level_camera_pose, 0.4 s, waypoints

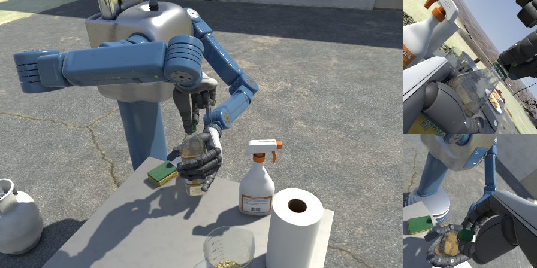R -58 500 769, 1 100 0, 9 0 100, 28, tips 23 42 176, 34 93 178, 9 90 177, -14 61 79, -32 60 72. L -96 626 733, -80 5 -60, -60 -2 80, 30, tips 21 -21 176, 29 -78 177, 6 -66 176, -17 -75 172, -40 -146 146. Camera 781, -3 58 82, 100 5 0
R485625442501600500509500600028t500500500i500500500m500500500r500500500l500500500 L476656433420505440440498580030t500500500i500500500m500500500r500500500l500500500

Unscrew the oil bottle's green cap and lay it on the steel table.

R486625442500600500451501587013t498514496i498492498m499492497l501500500 L476657433420505440440500580015t497490499i499511497r500500499l500501501
